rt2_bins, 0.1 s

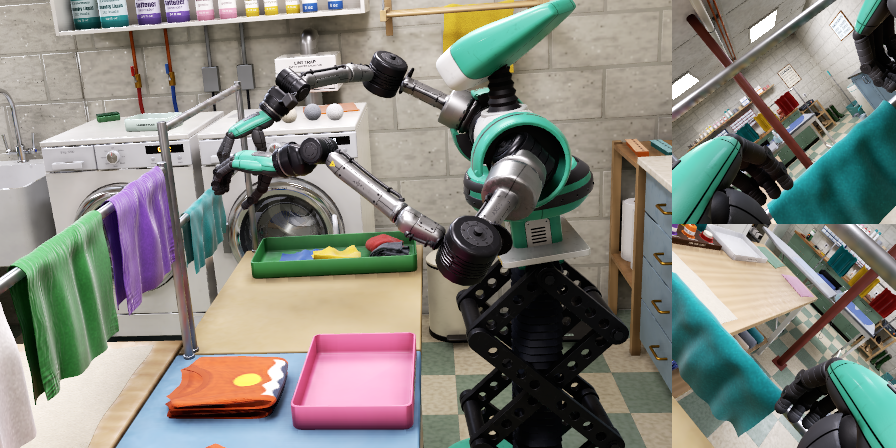R 634 36 299, 15 4 -99, 96 23 16, 39, tips 15 20 124, 21 74 125, 4 74 125, -13 75 122, -28 76 109. L 616 248 294, 55 -21 -81, -76 29 -59, 38, tips 15 -20 124, 21 -74 125, 4 -74 125, -12 -74 122, -27 -76 109. Base. Camera 330 1751 675, 6 -96 -29, -100 -4 -8

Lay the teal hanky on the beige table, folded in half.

0 138 132 129 127 130 124 151 128 128 128 128 128 128 128 128 128 128 128 128 128 128 128 138 130 128 128 127 131 153 128 128 128 128 128 128 128 128 128 128 128 128 128 128 128 128 128 128
